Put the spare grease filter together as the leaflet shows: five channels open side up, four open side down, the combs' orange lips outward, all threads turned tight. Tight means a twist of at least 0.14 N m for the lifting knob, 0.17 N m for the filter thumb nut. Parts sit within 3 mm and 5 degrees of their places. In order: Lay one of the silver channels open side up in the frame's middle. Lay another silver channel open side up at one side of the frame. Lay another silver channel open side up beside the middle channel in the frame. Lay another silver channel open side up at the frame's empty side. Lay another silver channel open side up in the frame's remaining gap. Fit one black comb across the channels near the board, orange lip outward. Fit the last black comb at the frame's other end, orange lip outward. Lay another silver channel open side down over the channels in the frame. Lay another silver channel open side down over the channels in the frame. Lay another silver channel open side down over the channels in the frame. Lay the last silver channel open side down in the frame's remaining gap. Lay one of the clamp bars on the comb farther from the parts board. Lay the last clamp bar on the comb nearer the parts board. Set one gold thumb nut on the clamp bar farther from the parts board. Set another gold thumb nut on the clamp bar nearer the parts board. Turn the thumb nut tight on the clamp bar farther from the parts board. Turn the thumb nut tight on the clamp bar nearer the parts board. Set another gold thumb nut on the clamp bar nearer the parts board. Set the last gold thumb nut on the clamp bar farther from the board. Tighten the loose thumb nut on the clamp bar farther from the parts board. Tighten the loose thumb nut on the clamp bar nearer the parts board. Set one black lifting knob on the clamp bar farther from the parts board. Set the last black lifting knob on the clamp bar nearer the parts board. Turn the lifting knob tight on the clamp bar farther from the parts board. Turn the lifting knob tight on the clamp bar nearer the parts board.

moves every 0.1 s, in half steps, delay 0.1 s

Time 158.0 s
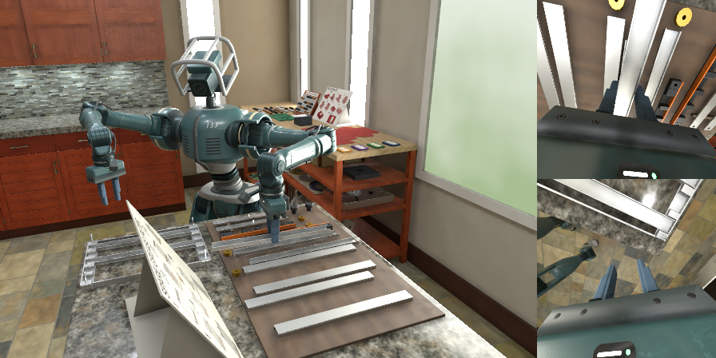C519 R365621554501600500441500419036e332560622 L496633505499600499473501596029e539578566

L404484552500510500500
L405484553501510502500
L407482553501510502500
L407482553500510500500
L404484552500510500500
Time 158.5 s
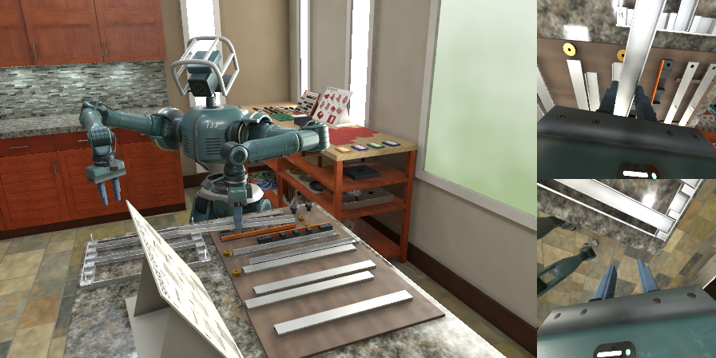C519 R365621554501600500441500419036e332560622 L470629519499600499482500598029e532574561

L404484552502510499500e442474473
L407484553503510501500e437470475
L410482549501508502500
L417484547500508500500
L435488538
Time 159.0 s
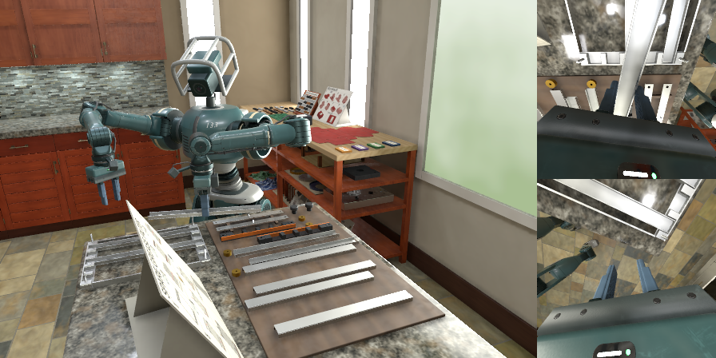C519 R365621554501600500441500419036e332560622 L444624532499600500490500600029e516568554

L454492526
L477496513
hold
hold
hold
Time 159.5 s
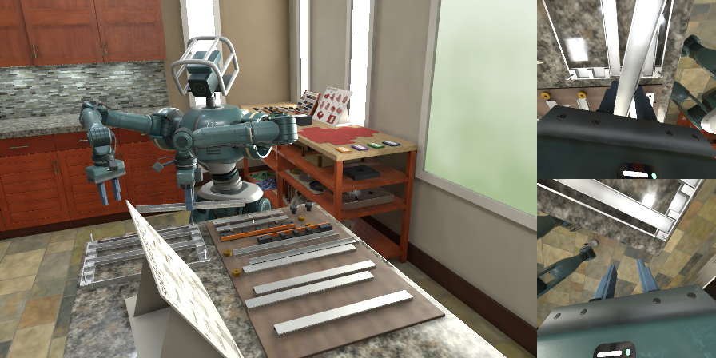C519 R365621554501600500441500419036e332560622 L434622538500600500492500600029e507566551

hold
hold
B499501505
B499502514
B499503524
B498503534
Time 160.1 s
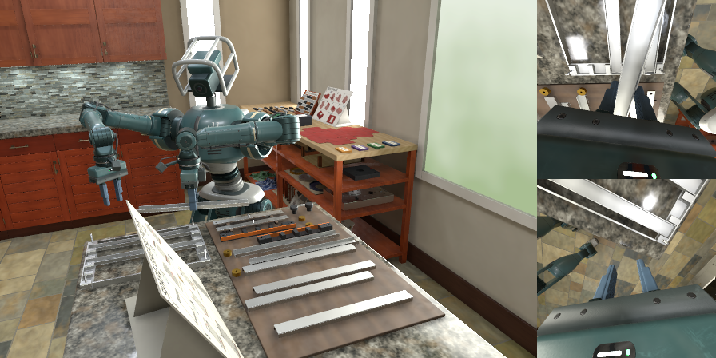C519 R369621552501600500444500417036e333560620 L438622538500600500490500599029e510566553

B497504543
B497505552
B497506559
B496507566
B496508571
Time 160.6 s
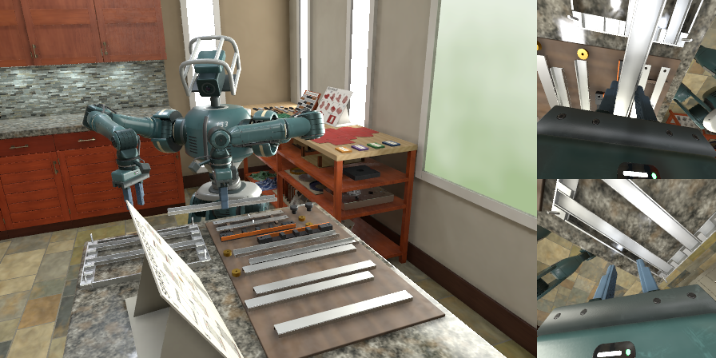C519 R393621541501600500460500408036e344560602 L463622540500600500471500596029e530566566

B496508575
B495508578
B495508581
B495508581
B495508580
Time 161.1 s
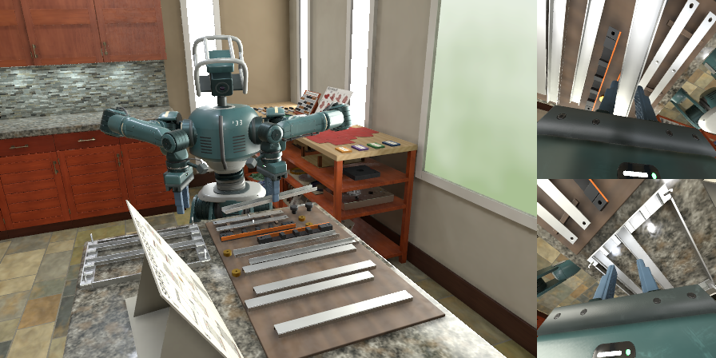C519 R434621533501600500488500401036e369560578 L502622552499600500445500584029e557566596

B495508578
B496508575
B496507570
B496506565
B496506558
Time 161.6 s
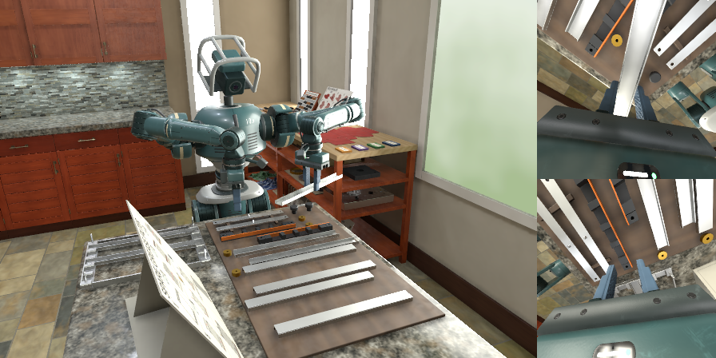C519 R474621537500600500516500401036e400560561 L534622574499600500424500565029e575566632

B497505550
B498504541
L499500498 B499503532
B499503523
B499502513
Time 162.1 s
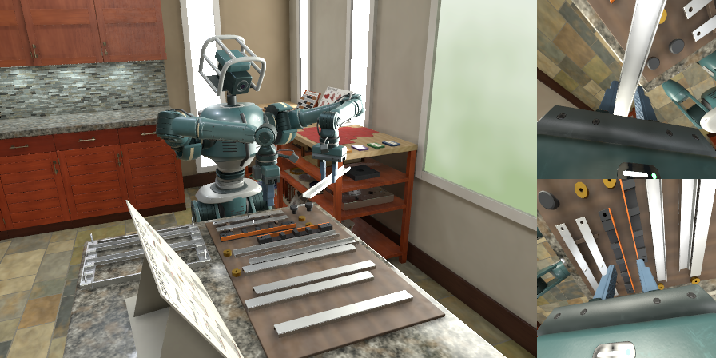C519 R496621544500600500532500405036e421560556 L549622590500600500415500552029e581566656

hold
hold
hold
hold
hold
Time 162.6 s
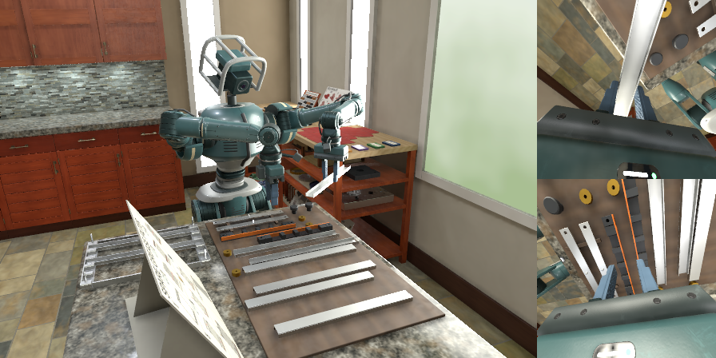C519 R498621545501600500533500406036e423560556 L550622591500600500414500551029e581566659

R509510484500500500506
R519524465
R531540446500498500500
R538548432
R537556430
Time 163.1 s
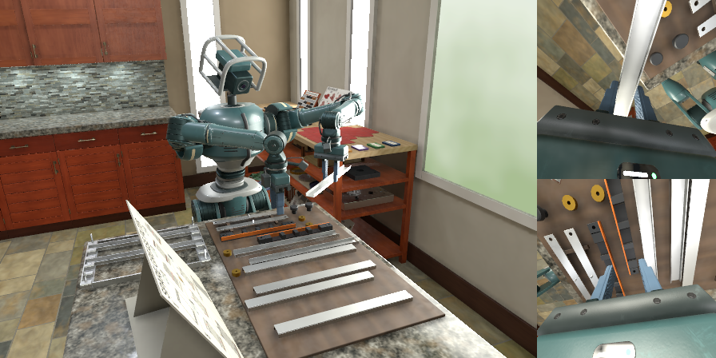C519 R503627536501600501534500406042e429565555 L550622591500600500414500551029e582566660

R534562438
R520558462
R508548486
R501528497
hold
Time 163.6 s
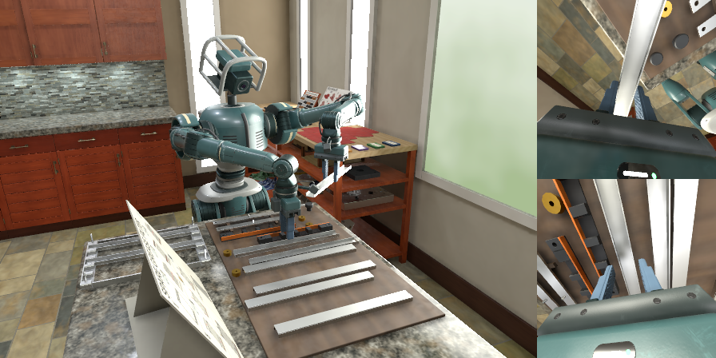C519 R509641525501600500534500406042e441576557 L550622591500600500414500551029e582566660

hold
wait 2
R503508501498500501500
R503518501
R503526501
R500528500
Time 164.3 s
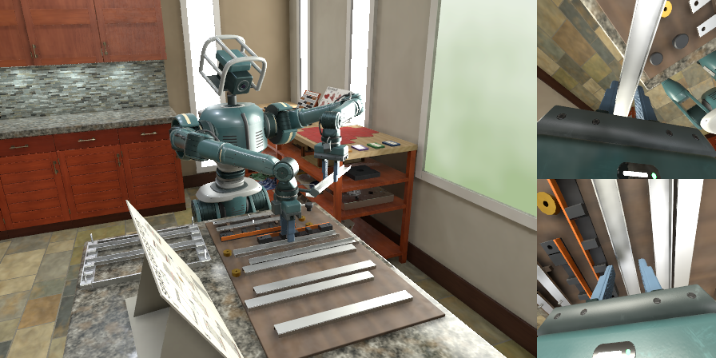C519 R509643525501600499534499406042e441578557 L550622591500600500414500551029e582566660

R500524500
R500514500
R500506500
hold
hold
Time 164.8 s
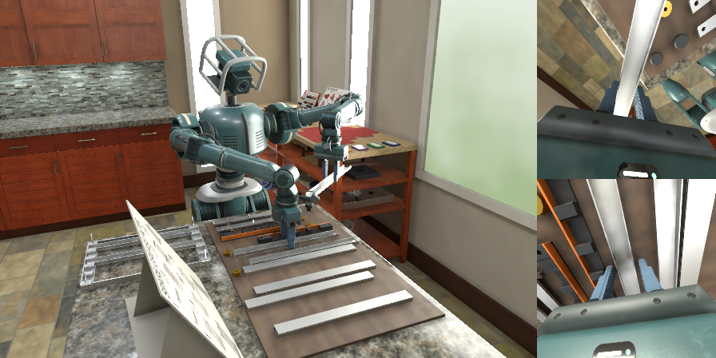C519 R509648525501600499534499406042e442580556 L550622591500600500414500551029e582566660

hold
R500500500500500500460
R500500500500500500460
R500500500500500500460
hold
hold
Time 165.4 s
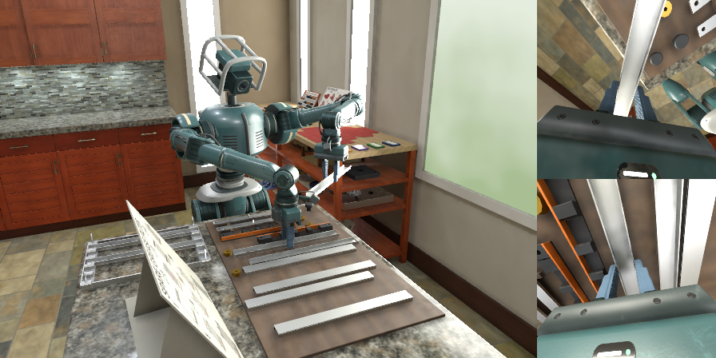C519 R509648525501600499534499406029e442580556 L550622591500600500414500551029e582566660

hold
R500490500
R500474500499502503500
R490454497
R476438494
R449444485
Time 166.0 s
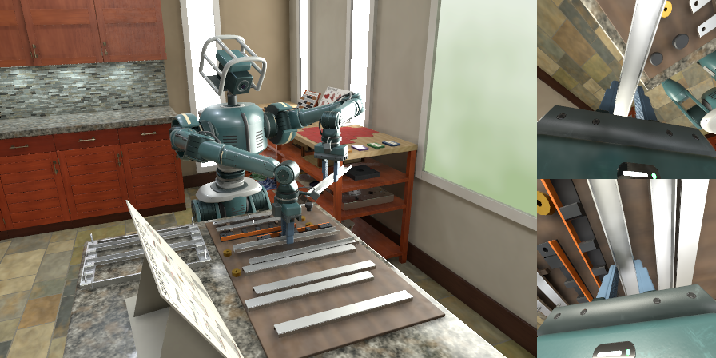C519 R509643525499600499533499406029e441578557 L550622591500600500414500551029e582566660

R419466478
R399488472e409478481
R395494472e410480487
R398496473
R398496473
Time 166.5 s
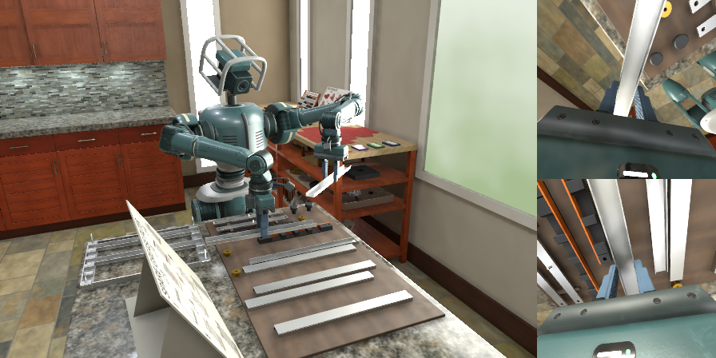C519 R488635519500600498533499406029e421570552 L550622591500600500414500551029e582566660

R397496471
R397496471
R396498473
R396496473
R398496473
